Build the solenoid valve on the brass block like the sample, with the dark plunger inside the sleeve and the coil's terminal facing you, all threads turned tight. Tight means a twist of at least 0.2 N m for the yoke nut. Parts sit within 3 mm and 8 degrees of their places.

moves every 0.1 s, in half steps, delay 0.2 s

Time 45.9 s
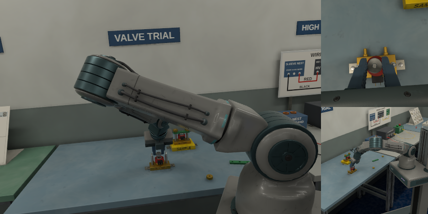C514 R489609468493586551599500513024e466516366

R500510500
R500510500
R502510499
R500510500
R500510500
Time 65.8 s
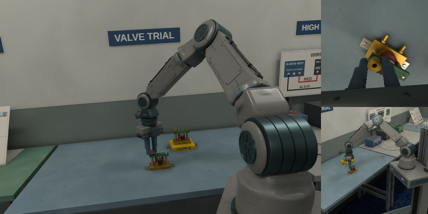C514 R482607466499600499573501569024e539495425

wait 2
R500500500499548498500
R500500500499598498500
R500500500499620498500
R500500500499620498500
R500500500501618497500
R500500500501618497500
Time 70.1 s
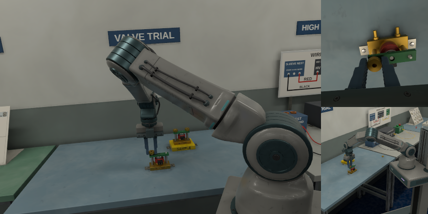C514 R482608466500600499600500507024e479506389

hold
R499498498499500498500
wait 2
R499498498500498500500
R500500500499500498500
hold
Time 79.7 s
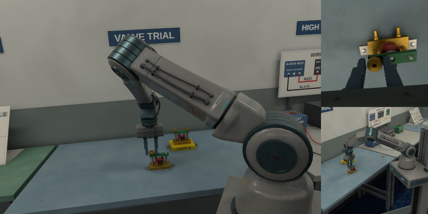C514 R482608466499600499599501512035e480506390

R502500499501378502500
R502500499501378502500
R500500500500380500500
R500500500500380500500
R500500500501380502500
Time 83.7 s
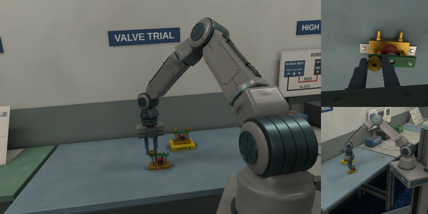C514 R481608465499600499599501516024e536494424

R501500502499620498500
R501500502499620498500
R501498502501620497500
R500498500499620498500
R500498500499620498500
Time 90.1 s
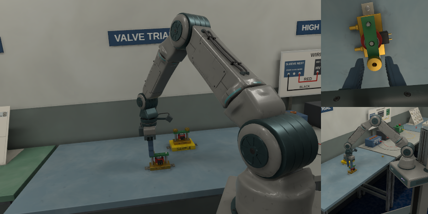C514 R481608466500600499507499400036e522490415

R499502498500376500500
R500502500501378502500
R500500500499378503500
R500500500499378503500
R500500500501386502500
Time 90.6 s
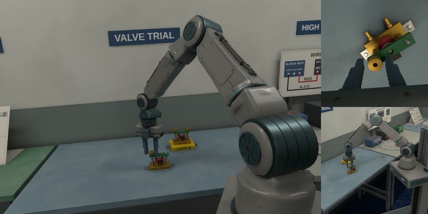C514 R481608465500600499593500463036e532492421

R500500500501428502500
R499500498500472500500
hold
hold
R500500500500550500464
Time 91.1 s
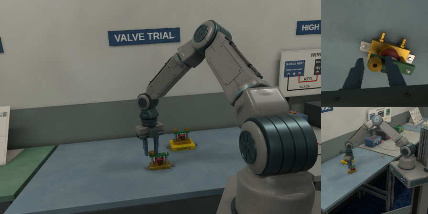C514 R481608465499600499587501548036e539496426

R500500500500600500500
R497498499500622500500
R497498499499622498500
R498498501499624498500
R498498501499624498500
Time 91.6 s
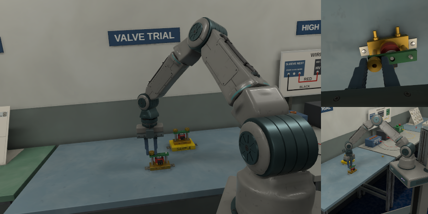C514 R481608466499600499600501494023e534493423

R498498501499622498500
R498498501499622498500
R498498501499624498500
R497498499499624498500
R497498499499622498500
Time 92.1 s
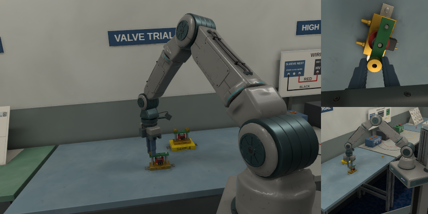C514 R482608466499600499539500408023e524490417

R497498499499622498500
R498498501499622498500
R498496501499622498500
R498496501499624498500
R498496501499624498500
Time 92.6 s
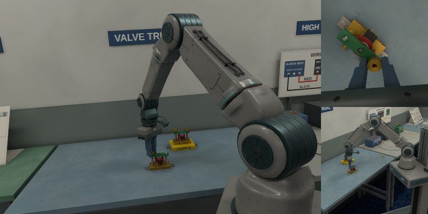C514 R482608466499600499443499418023e513489410

R498496501500622500500
R498496501501622497500
R498496501499622498500
R498496501499624498500
R498496501501624497500
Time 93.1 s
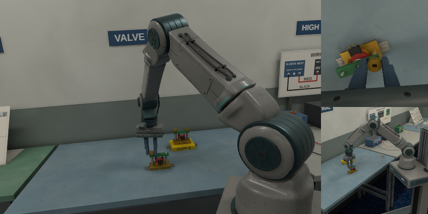C514 R482609465499600498401500515023e504491405

R498496501501622497500
R498496501499622498500
R500500500500490500500
hold
hold
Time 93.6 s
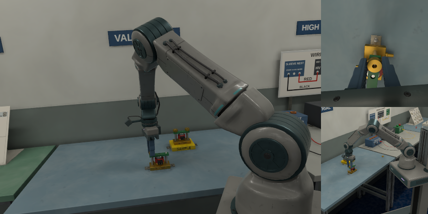C514 R481608465499600498480502598024e494495399

hold
hold
R503500501499518498500
R503500501499538498500
R502500499500548500500
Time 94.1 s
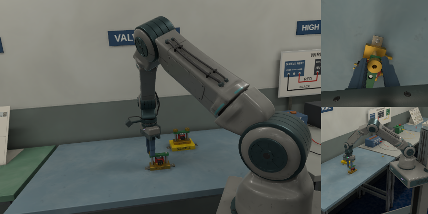C514 R481608465499600499455501590023e496494400

R502500499500546500500
R500500500500536500500
R499500498499526498500
R500500500499518498500
R500500500500512500500
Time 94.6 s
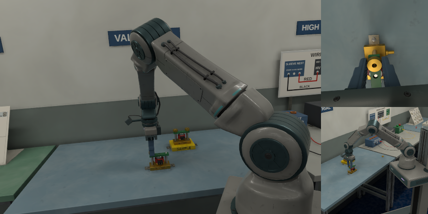C514 R482608466499600498486501599024e493495398

R500500500500508500500
R500500500500506500500
hold
hold
R500500500500502500512
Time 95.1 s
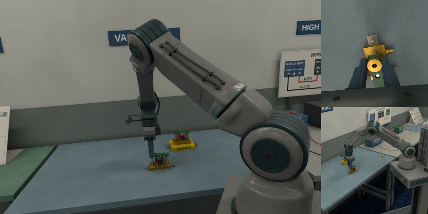C514 R482608466500600499498501600024e492496398

hold
hold
hold
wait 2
R499486498498500501505
R504472499
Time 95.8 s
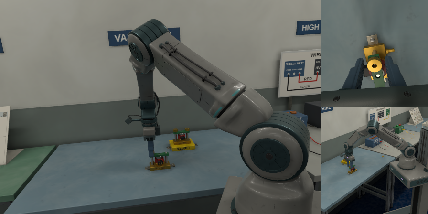C514 R482609466500600499499501600035e492496398

R528458501500496500500
R558454501500486500500
R587466500500466500500
R606486500500446500500
R615500501500432500500
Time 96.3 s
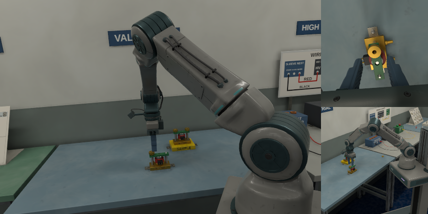C514 R487601465499600498495502600040e497490396

R615506501500424500500
R616508499500422500500
R616510499499422498500
R616510499499420498500
R614510499500420500500
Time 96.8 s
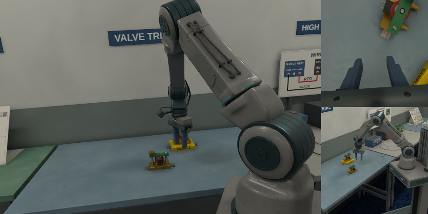C514 R516600466500600499439501579040e515481402

R615508501500422500500
R615508501500422500500
R614510499500420500500
R616510499498420501500
R614510499498422501500
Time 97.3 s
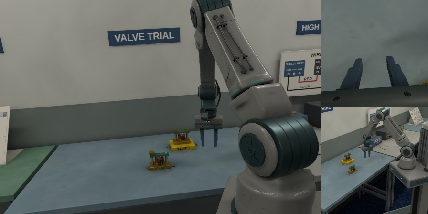C514 R546603466501600500402501519040e537478409

R614510499500422500500
R614510499500422500500
R616510499500422500500
R614514499500422500500
R613518500500426500500
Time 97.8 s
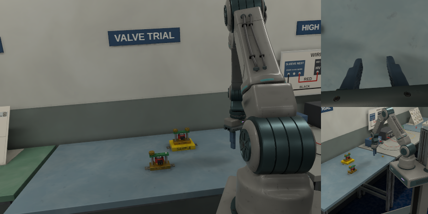C514 R577605466500600500413500450040e561479412

R602526500500444500500
R587534499500464500500
R555536499500482500500
R526530501
R506518500499498498500
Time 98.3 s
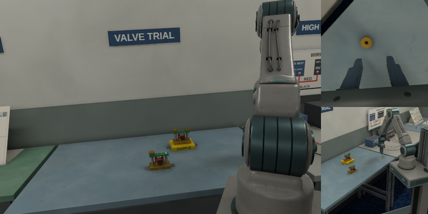C514 R604611466500600500453500412040e582486413

hold
R500500500
hold
hold
R499508503
R499516503
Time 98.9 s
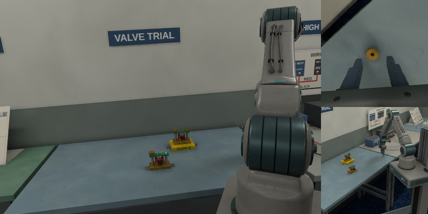C514 R608615466500600499456499410040e585489415

R503528503
R507534502
R508532499
R506522498
hold
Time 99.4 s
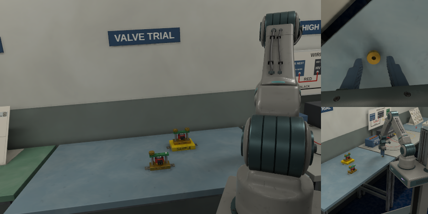C514 R608621466500600499456499410040e586493417

R500504500
R500500500
hold
R500498500501500502474
R500500500
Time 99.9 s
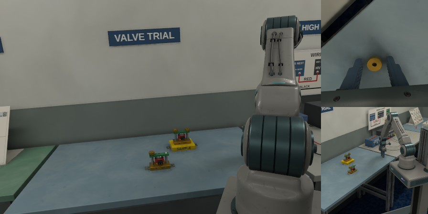C514 R609624466500600499456499410040e587495418

hold
hold
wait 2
R500488500
R498472501
R483448500502494499500
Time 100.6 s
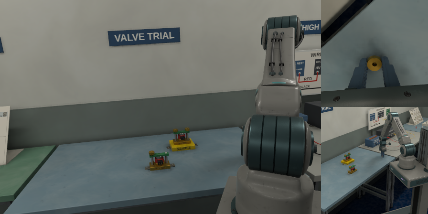C514 R609624466500600499456499410024e588495418

R461434499500482500500
R434436500500460500500
R411452502500438500500
R401468502500426500500
R398478500498422501500
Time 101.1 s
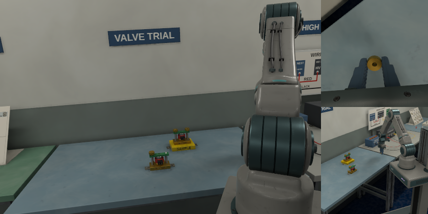C514 R601611466500600500469500405024e583485412

R398486500498422501500
R399488502500422500500
R397488503501422502500
R396490501501420502500
R396490501500420500500
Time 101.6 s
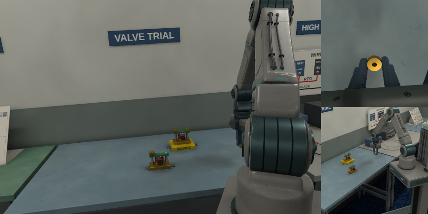C514 R575605467500600500538500407024e575480409

R396490501500422500500
R396490501500422500500
R399490502499422503500
R397490503499422503500
R398490500501422502500
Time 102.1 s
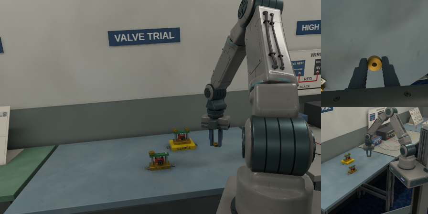C514 R548602467500600500590500456024e568479411

R398490500500422500500
R396490501500422500500
R394494502500422500500
R396498501501426502500
R402508499498442501500e478542540
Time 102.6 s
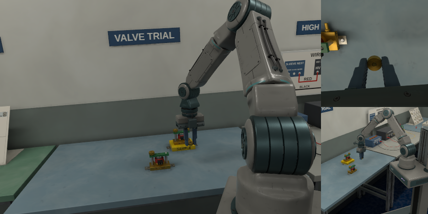C514 R521600467500600500596501526024e562483416

R415518501498462501500e476546540
R446526503501482502500e477534530
R472526499e482520515
R491516499
R500504500500500500500
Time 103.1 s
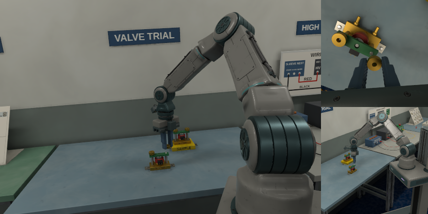C514 R498603467500600499575501566024e555492424

hold
hold
R500500500
hold
R499502503
R501504502
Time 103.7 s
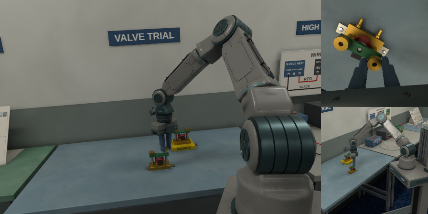C514 R497605467499600499575501566024e554493425

R500508500
R499510498
R499512498
R500508500
R500500500
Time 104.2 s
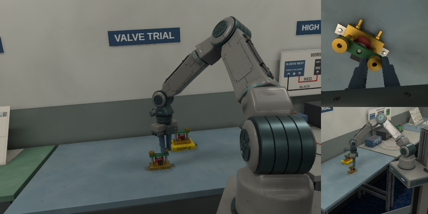C514 R497606467499600499575501566024e553494426

hold
hold
hold
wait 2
R500500500500548500500
R500500500499598498500
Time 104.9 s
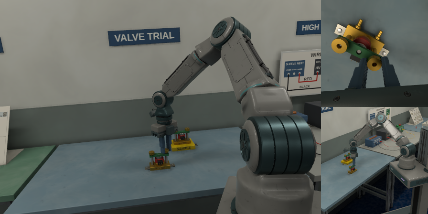C514 R497607467499600499575501566024e553494426

R500500500499620498500
R500500500499620498500
R500500500499620498500
R500498500499620498500
R500498500499622498500
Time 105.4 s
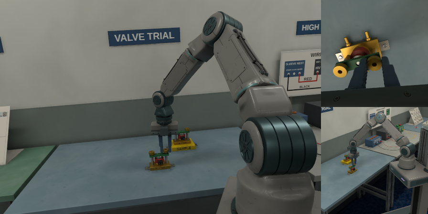C514 R497607467499600499599501484024e546490423

R500498500499622498500
R500498500499620498500
R501498502499620498500
R503498501499622498500
R503498501497622499500
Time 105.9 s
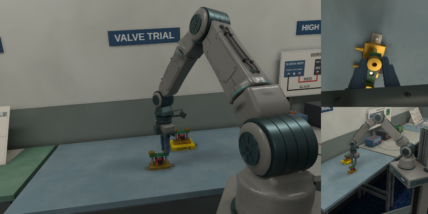C514 R497607467498600500531500405024e535487417

R502498499497620499500
R502498499499620498500
R502498499499620498500
R502498499500622500500
R502498499500622500500
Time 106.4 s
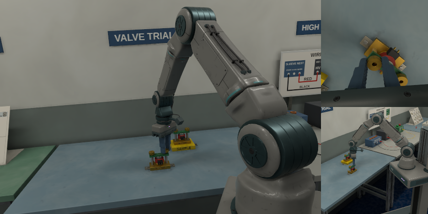C514 R497607468499600500429499430024e524485412

R502498499497620499500
R502498499498620501500
R502498499500620500500
R502496499499620498500
R499496498500622500500
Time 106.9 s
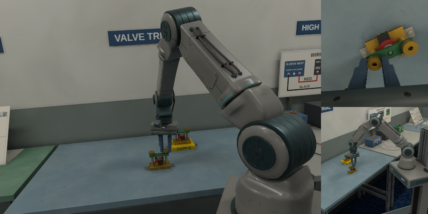C514 R497607468499600500405499532024e514487408

R499496498500622500500
R499496498499620498500
R499496498499620498500
R499496498500620500500
R499496498500620500500
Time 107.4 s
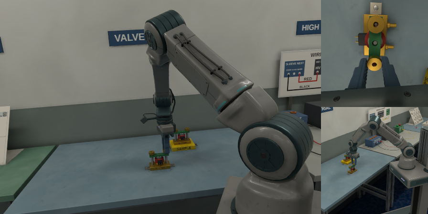C514 R497607468500600499486501599024e503490403

R497496499500622500500
R498496501500622500500
R498496501500620500500
R498496501500620500500
R498496501500612500500
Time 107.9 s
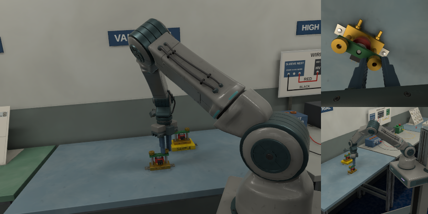C514 R497608467499600499582501558024e493496398

R498492501500572500500
R498488501500528500500
hold
hold
hold
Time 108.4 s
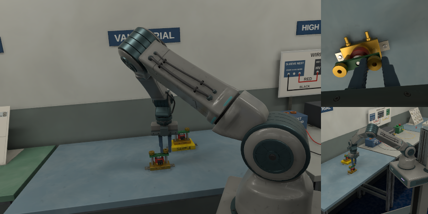C514 R497608467499600499600500496024e486501395

R499498498500500500500
hold
hold
hold
R500500500500500500500
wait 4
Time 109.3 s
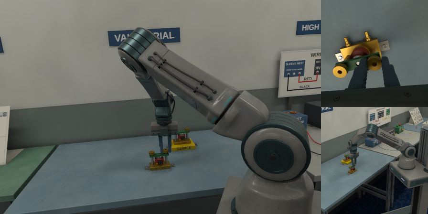C514 R497608467500600499600500495024e486501395

R500500500500500500500
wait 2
R500494500500448500512
R498490501501398502500
R498490501499376503500
R502496499500378500500
R500500500500378500500
R500500500500378500500
